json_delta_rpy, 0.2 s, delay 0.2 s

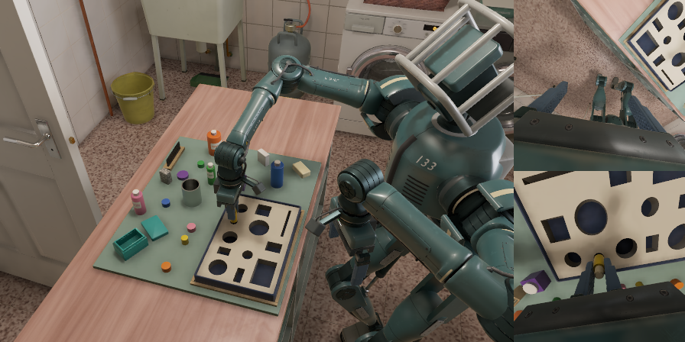R 530 -142 79, 0 0 -100, 48 88 0, 18. L 362 206 278, 0 0 -100, 0 -100 0, 110. Base. Camera 663 706 1024, -17 -71 -68, -97 24 -1

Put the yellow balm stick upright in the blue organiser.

{"right": {"position": {"x": -0.5, "y": -0.3, "z": -4.5}, "grip": 0.12}}
